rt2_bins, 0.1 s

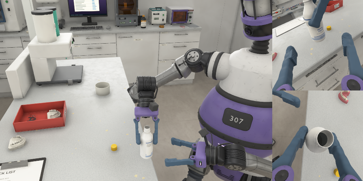R 526 -230 142, 51 38 -77, 60 -80 0, 44. L 495 -143 112, 29 -94 -17, -96 -29 0, 100. Camera 1070 109 687, -72 -51 -47, -58 81 0

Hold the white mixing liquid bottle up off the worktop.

0 127 129 128 129 129 130 167 132 117 126 128 128 128 0
